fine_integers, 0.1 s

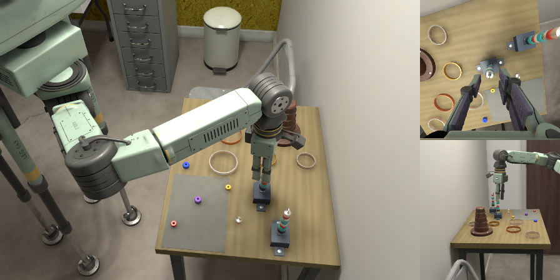R 742 136 127, 7 2 -100, 22 -98 0, 36. Base. Camera 911 -391 875, -34 54 -77, 84 54 1
74184,13592,12679,-31103,-3407,-1183,3555,0,0,0

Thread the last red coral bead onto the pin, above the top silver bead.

71417,11616,14079,-31163,-3142,-1372,3554,1,2,1
